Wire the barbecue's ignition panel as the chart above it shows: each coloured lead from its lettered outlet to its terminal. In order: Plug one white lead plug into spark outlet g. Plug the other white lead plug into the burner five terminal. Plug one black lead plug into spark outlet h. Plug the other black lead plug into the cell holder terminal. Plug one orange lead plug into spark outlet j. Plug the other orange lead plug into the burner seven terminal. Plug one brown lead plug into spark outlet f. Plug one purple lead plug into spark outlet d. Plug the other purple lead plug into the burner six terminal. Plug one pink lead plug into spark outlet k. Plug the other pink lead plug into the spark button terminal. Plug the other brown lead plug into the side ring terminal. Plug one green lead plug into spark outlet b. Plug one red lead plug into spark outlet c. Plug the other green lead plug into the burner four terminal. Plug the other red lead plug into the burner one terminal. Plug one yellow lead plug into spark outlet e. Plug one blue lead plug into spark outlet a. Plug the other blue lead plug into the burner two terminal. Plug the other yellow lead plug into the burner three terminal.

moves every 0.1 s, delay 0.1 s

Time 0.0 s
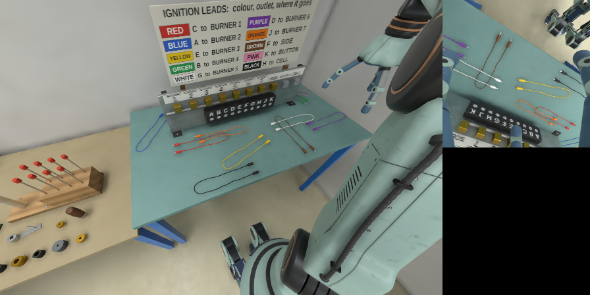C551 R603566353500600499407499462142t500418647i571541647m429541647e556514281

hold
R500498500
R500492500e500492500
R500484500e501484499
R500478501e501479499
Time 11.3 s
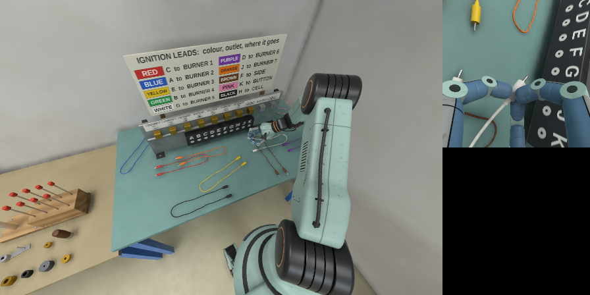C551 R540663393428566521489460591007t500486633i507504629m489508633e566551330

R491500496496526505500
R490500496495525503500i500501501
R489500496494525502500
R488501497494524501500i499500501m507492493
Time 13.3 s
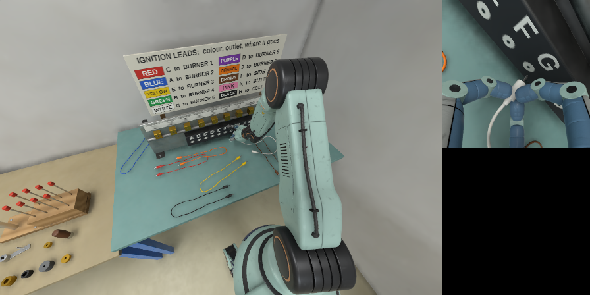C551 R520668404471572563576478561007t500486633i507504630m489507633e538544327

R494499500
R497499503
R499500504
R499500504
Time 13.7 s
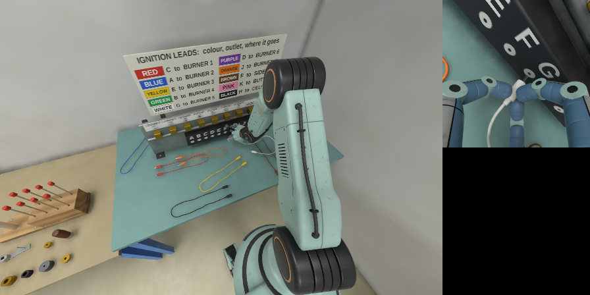C551 R518667405472572564577477560008t500486633i508504631m489507633e537544327

R498500504
R498500504
hold
Ri499500500
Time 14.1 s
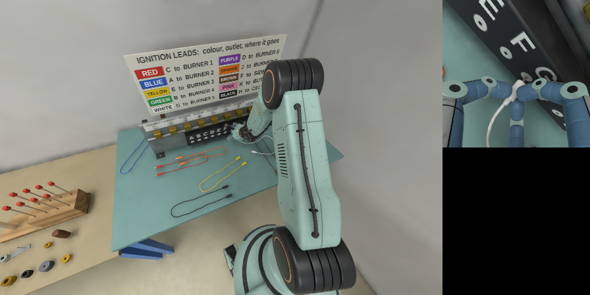C551 R517668406472572564577477560008t500486633i508505631m489507633e537544327

Ri499499499
hold
hold
R499499503506500502500t500507495m508491492
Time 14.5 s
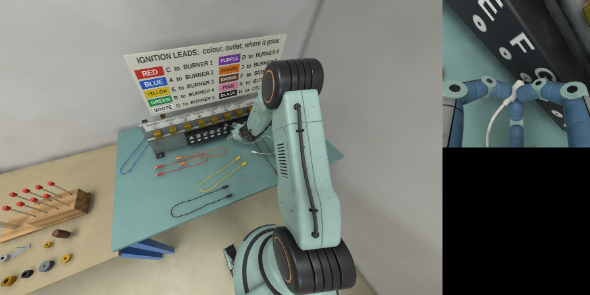C551 R517668406472572564577477560008t500486633i508504631m489507633e537544327

R498499504510501503500i498499498
R499500504508501502500t500508495i495497496m510491491
R499499504t500509494i494497495m511490490
R499499504t500510493m512489488
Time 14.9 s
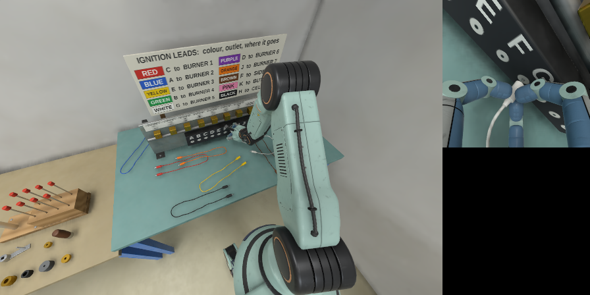C551 R517667408470564571578474557006t500486633i506503629m488507633e537546329

R499500503
Rm513489488
Ri497498498
hold
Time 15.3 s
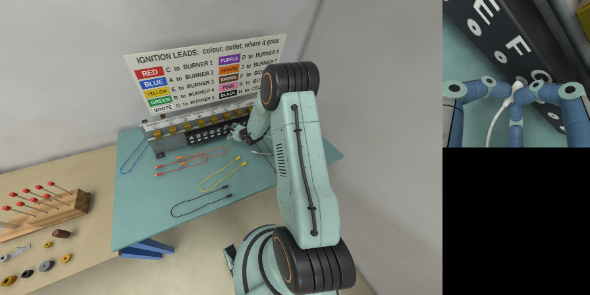C551 R517667408470564571578474557006t500486633i505503627m488507633e537547329

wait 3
Rt500508495i498499499m510492491
Rt500503499i499499500m504497498
R500499501t500499500i501501500m499500500
Rt500496500i503502500m497502500
R500501499m497502500
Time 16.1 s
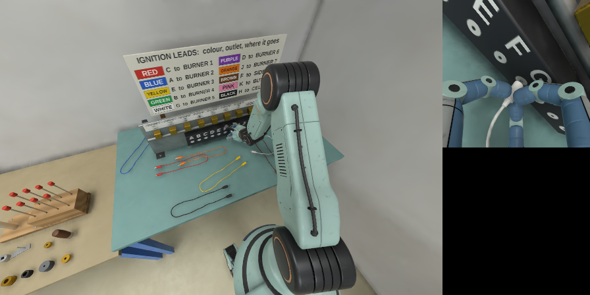C551 R517667408470564571578474557009t500484633i505503627m487507633e537546329

R501502497504500503500
R502501495508499506500
R503501495510499507500i501500500
R503501495511499507500t500501500i504502502
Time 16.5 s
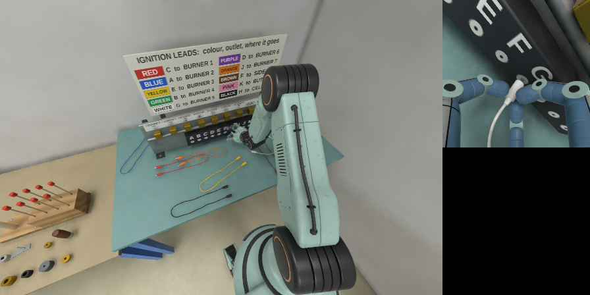C551 R517667406466555576579474555013t500482633i508504627m485509633e538550331

R502502495511499507500i506503504
R502502495510499507500i506503504m500500499
R501501497506499504500i504503503
hold
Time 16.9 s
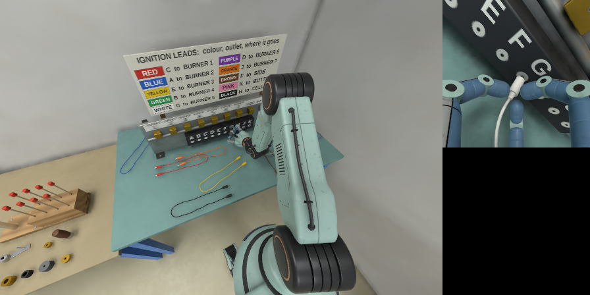C551 R518667405460541582581474552017t500483633i514508631m485509633e541556334

hold
Ri501500501
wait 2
R500500499t500505500i496498500m504497500
R500501498
Rt500505500i495498500
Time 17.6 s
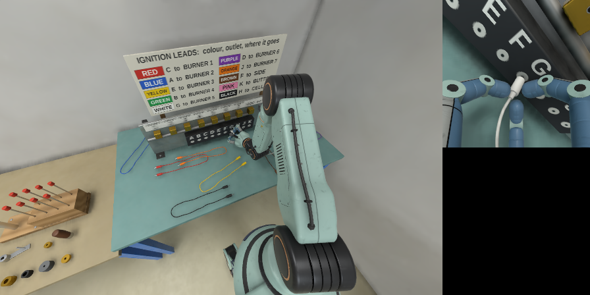C551 R518667404460541582581473553012t500486633i512507633m487507633e541556335

R500500501t500505500i496497500m504498500
Rt500505500i496497500m504498500
R499500502t500505500i496497500m504498500
R499500503t500499500i495498500m500500499
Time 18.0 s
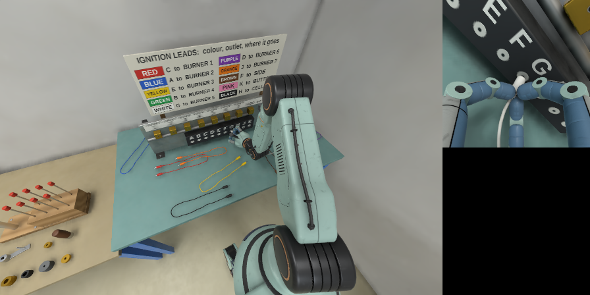C551 R518667405460541582581473553004t500490634i508504633m490506634e541556335

R498500505t500499499i495498500
R498499506t500504497i496498497m505497497
R497499506t500506497i496498496m507496496
R497499508
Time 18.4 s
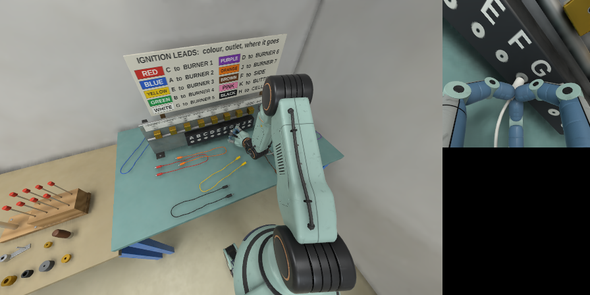C551 R517667406460541582581473553004t500490633i505503632m488507633e540556335

R497500509
R496500510
R495499511
hold
